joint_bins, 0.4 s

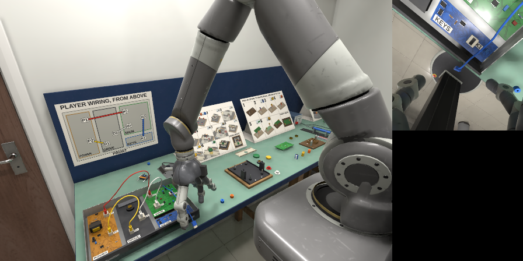R joints -21 28 4 126 -5 43 62, 387 185 906, -20 1 -98, 60 -79 -13, 108, tips 0 -70 176, 30 123 159, 0 62 178, -30 122 159. Torso joints 802. Base. Camera -64 403 1380, 82 -44 -37, -49 -87 -5

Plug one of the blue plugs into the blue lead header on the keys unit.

130 146 117 103 140 173 156 132 128 136 128 128 128 128 128 116 128 128 128 128 128 128 128 128
